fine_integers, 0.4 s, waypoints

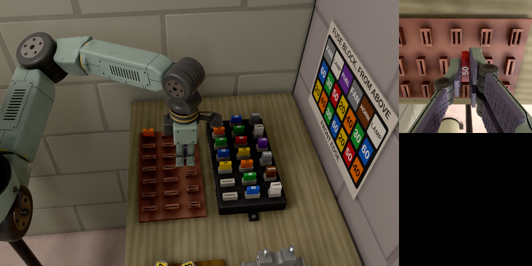R 609 169 107, -1 0 -100, 1 -100 0, 8. Base. Camera 587 -424 823, 7 68 -73, 100 -9 1
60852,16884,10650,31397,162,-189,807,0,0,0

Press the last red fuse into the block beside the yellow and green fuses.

69037,13675,10700,31412,146,-54,3,-4,0,1
